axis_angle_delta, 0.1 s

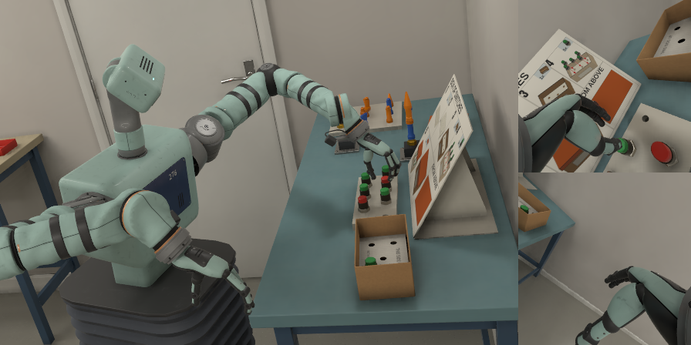R 441 -330 219, 0 0 -100, 100 9 0, 81, tips 13 -10 103, 18 89 104, 4 90 105. L 493 374 108, 0 -1 -100, -100 4 0, 32, tips 13 -17 105, 18 -62 106, 3 -62 105. Base. Camera 1001 -1043 823, -48 78 -39, 88 44 -19

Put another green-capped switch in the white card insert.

right position: 0.0 0.0 0.0; thumb: 0.0 0.0 0.0; index: 0.0 0.0 0.0; middle: 0.0 0.0 0.0
left position: -0.3 1.7 -1.8; rotation: 0.07 0.02 1.00 3.4; thumb: -0.1 0.1 0.0
base: 0.0 0.0 0.0
